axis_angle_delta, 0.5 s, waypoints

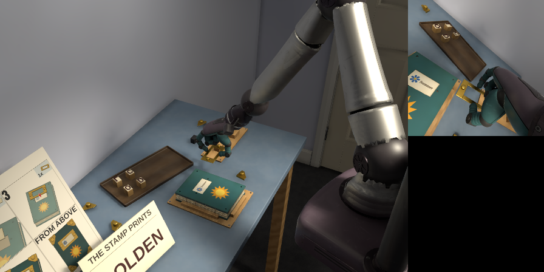R 542 18 71, 0 1 -100, 95 32 0, 23, tips 16 20 107, 17 72 108, 6 45 62, -10 42 56, -22 42 51. Base. Camera -198 748 887, 59 -55 -58, -68 -73 0

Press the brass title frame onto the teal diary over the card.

position: -5.1 9.4 -1.4; rotation: -0.84 0.09 -0.54 0.8; gripper: 0.8; thumb: 0.1 1.1 -0.4; index: 0.1 -1.0 -0.5; middle: 0.0 -0.1 0.1; ring: 0.0 0.0 0.0; little: 0.0 0.0 0.0
base: 0.0 0.0 0.0
